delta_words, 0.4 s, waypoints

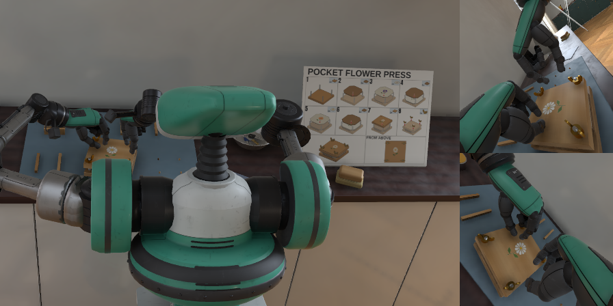R -143 1085 1442, 1 100 0, -46 1 89, 14, tips 15 26 124, 15 68 125, 6 43 74, -10 40 66, -21 39 60. L -228 1113 1477, 36 92 17, -83 40 -39, 0, tips 15 -36 123, 16 -57 125, 6 -44 74, -10 -40 66, -21 -39 59. Base. Camera 1184, 7 60 80, 99 -12 0

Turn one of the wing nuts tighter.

R left 1 down 2 away 27 ccw 17 open 1t500500500i500500500m500500501r500500500l500500500 L left 1 down 11 tipaway 0 open 18t499518504i500499500m500500500r500500500l500500500 B500500500
